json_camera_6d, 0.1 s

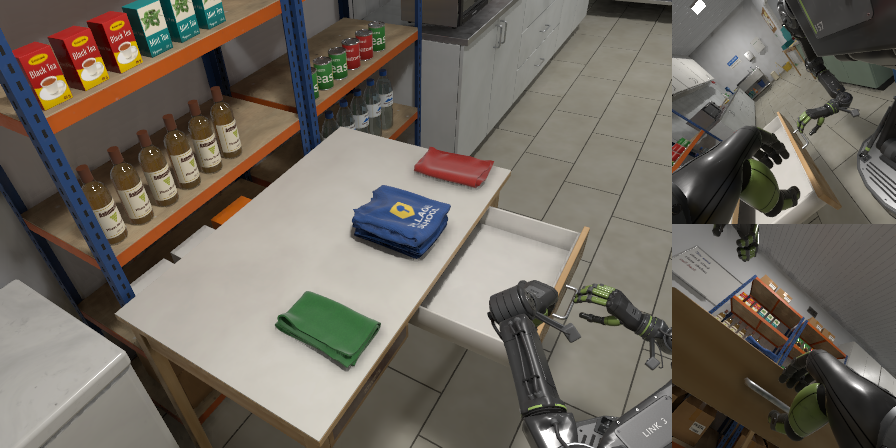R 656 223 1398, -70 3 71, -43 -81 -39, 41, tips 15 19 124, 21 75 125, 3 75 126, -12 75 121, -28 76 109. L 434 205 1115, 22 63 75, -61 69 -39, 40, tips 15 -19 124, 21 -74 125, 4 -74 126, -13 -75 122, -28 -77 109. Base. Camera 1872, -10 -76 -64
{"right": {"position": [0.656, 0.223, 1.398], "rotation": [-0.567, 0.581, -0.584, -0.435, -0.813, -0.388], "gripper": 0.041, "thumb": [0.015, 0.019, 0.124], "index": [0.021, 0.075, 0.125], "middle": [0.003, 0.075, 0.126], "ring": [-0.012, 0.075, 0.121], "little": [-0.028, 0.076, 0.109]}, "left": {"position": [0.434, 0.205, 1.115], "rotation": [0.762, 0.366, -0.535, -0.608, 0.689, -0.395], "gripper": 0.040, "thumb": [0.015, -0.019, 0.124], "index": [0.021, -0.074, 0.125], "middle": [0.004, -0.074, 0.126], "ring": [-0.013, -0.075, 0.122], "little": [-0.028, -0.077, 0.109]}, "base": [0.000, 0.000, 0.000]}

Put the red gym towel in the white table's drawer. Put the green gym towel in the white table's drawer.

{"right": {"position": [0.655, 0.214, 1.391], "rotation": [-0.530, 0.593, -0.606, -0.468, -0.801, -0.374], "gripper": 0.041, "thumb": [0.015, 0.019, 0.124], "index": [0.021, 0.074, 0.125], "middle": [0.004, 0.074, 0.125], "ring": [-0.012, 0.075, 0.121], "little": [-0.028, 0.076, 0.109]}, "left": {"position": [0.434, 0.205, 1.116], "rotation": [0.762, 0.365, -0.535, -0.608, 0.689, -0.395], "gripper": 0.040, "thumb": [0.015, -0.019, 0.124], "index": [0.021, -0.075, 0.125], "middle": [0.004, -0.074, 0.126], "ring": [-0.012, -0.075, 0.122], "little": [-0.028, -0.077, 0.109]}, "base": [0.000, 0.000, 0.000]}
